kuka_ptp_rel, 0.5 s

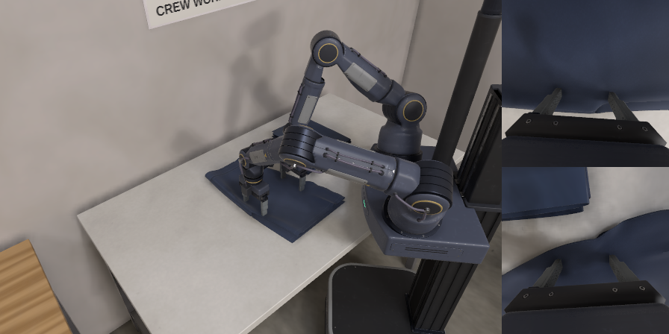R joints -17 57 -19 110 -14 18 150, 424 -153 18, 0 0 -100, -76 65 0, 91. L joints -8 76 18 68 -49 53 -80, 549 -8 17, 0 0 -100, -76 64 0, 90. Torso joints 584. Base. Camera 359 970 983, 15 -77 -62, -99 -16 -5

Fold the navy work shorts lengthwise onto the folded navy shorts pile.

R: PTP_REL {A1 0.26, A2 0.58, A3 0.07, A4 -0.41, A5 0.11, A6 -0.18, A7 -0.13}
L: PTP_REL {A1 0.00, A2 0.22, A3 -0.03, A4 -0.25, A5 0.03, A6 -0.01, A7 -0.08}
